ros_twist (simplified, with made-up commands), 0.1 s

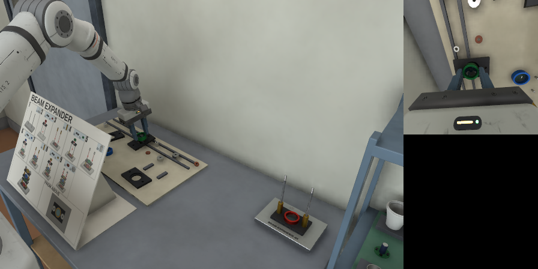R 686 265 53, 14 -1 -99, -99 9 -14, 38. Base. Camera 93 -557 629, 65 57 -51, 66 -75 0

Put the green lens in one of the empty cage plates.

twist: {linear: {x: 0.002, y: 0.005, z: -0.041}, angular: {x: 0.06, y: 0.01, z: 0.00}}
gripper: {position: 0.000}
cmd_vel: {linear: {x: 0.000, y: 0.000}, angular: {z: 0.00}}
